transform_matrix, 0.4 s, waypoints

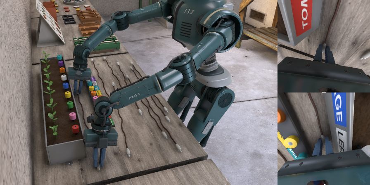R 629 -91 15, 20 0 -98, 98 -1 20, 11. L 629 443 17, 19 21 -96, -98 0 -20, 11. Base. Camera 729 1196 744, -27 -82 -51, -95 31 0
right matrix: 0.009 0.980 0.198 0.629 1.000 -0.008 -0.001 -0.091 0.001 0.198 -0.980 0.015; gripper: 0.011
left matrix: 0.040 -0.981 0.192 0.629 -0.977 0.002 0.214 0.443 -0.210 -0.196 -0.958 0.017; gripper: 0.011
base: 0.000 0.000 0.000

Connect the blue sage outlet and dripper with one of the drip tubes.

right matrix: 0.003 0.980 0.199 0.628 1.000 -0.002 -0.004 -0.090 -0.003 0.199 -0.980 0.023; gripper: 0.000
left matrix: 0.040 -0.980 0.194 0.629 -0.978 0.002 0.211 0.444 -0.207 -0.198 -0.958 0.025; gripper: 0.000
